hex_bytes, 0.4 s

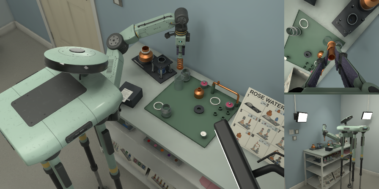R 135 1188 1348, 0 100 0, 13 0 99, 18. Base. Camera 1442, -5 75 66, 100 7 0

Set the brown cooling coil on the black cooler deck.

B91AFA77C800800800FFA800800800
